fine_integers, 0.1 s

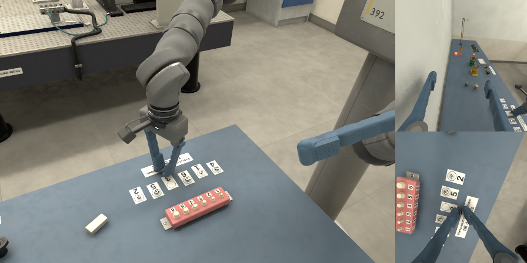R 656 -85 17, 0 0 -100, 42 -91 0, 11. L 646 304 345, 90 -11 -41, -14 -99 -5, 124. Camera 865 368 558, -42 -64 -65, -86 50 6
65566,-8503,1666,-30673,-6700,-51,1079,64629,30353,34530,26002,-2218,16833,12400

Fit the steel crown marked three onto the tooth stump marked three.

65566,-8506,2666,-30656,-6673,-46,1079,64629,30352,34529,26002,-2218,16833,12400
